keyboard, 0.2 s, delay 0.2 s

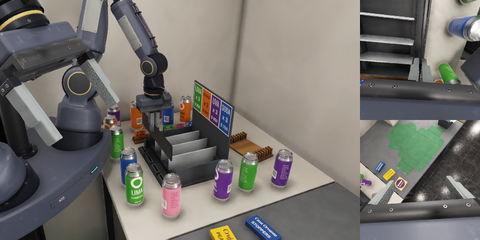R -122 174 355, 57 79 -23, -38 0 -92, 110. L -73 488 909, -1 100 0, -90 0 -43, 4. Base. Camera 1467, 2 45 89, 100 -4 0

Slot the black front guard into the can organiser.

L> f5 s1 x4
